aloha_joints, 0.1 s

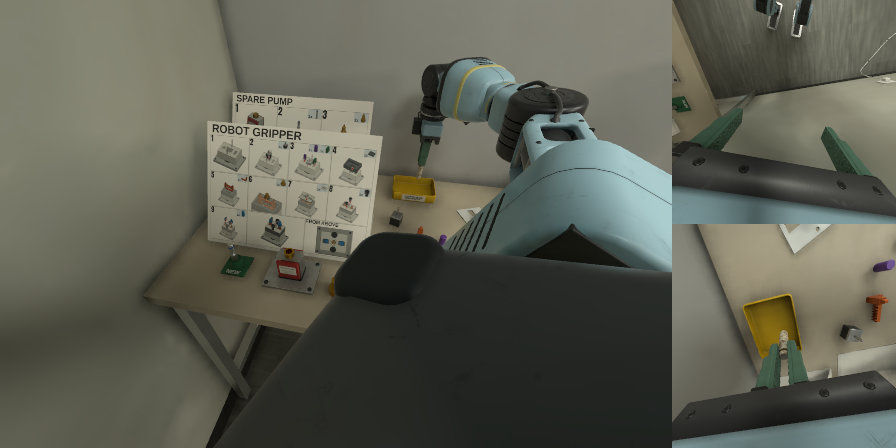R joints -47 96 64 44 97 -87 -63, 337 -798 132, 0 1 -100, -39 92 1, 11. L joints 168 17 -129 106 140 -67 59, 424 85 294, 0 0 -100, 0 100 0, 110. Torso joints 433. Base. Head -56 42. Camera 146 -69 530, 41 -61 -67, -83 -56 0
[2.941, 0.292, -2.259, 1.853, 2.437, -1.165, 1.038, 1.00, -0.827, 1.682, 1.116, 0.774, 1.696, -1.513, -1.102, 0.10, 0.433, 0.000, 0.000, 0.000, -0.979, 0.739]

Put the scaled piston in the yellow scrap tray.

[2.940, 0.293, -2.259, 1.854, 2.437, -1.164, 1.037, 1.00, -0.892, 1.730, 1.012, 0.697, 1.837, -1.411, -1.147, 0.07, 0.434, 0.000, 0.000, 0.000, -0.979, 0.739]
